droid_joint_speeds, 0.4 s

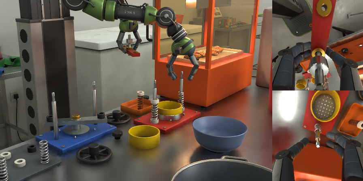R joints -38 27 56 -14 -45 -159, 571 143 160, 0 0 -100, -92 -40 0, 44, tips 0 -31 146, 12 30 147, -12 29 147. L joints -31 -44 133 -40 -90 -88, 210 228 213, 0 0 -100, 49 87 0, 29, tips 0 25 145, 12 -21 145, -12 -21 146. Torso joints 837. Base. Camera 1282 -932 488, -63 72 -29, 75 66 0

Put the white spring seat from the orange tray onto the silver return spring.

[0.07, -0.42, 0.95, 0.12, -0.53, 0.20, 0.65, 0.000, 0.000, 0.000, 0.000, 0.000, 0.000, 0.000, 0.000, 0.000, -0.02, 0.00, 0.00, 0.00, -0.01, 0.01, 0.89, 0.000, 0.000, 0.000, 0.000, 0.000, 0.000, 0.000, 0.000, 0.000, 0.000, 0.000, 0.000, 0.000]
